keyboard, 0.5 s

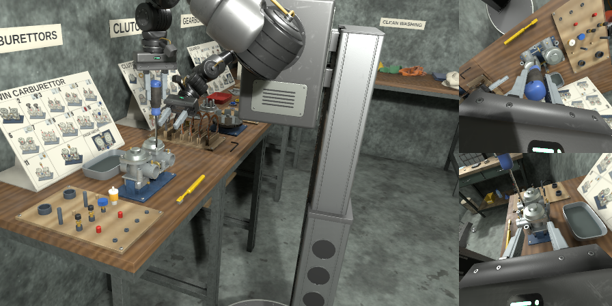R -173 420 1186, -33 42 -84, -93 0 37, 48. L -191 290 1051, 2 100 -4, -90 0 -44, 33. Base. Camera 1428, 3 40 92, 100 -6 0

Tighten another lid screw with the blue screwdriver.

L> d3 r1 w3 q61 x33
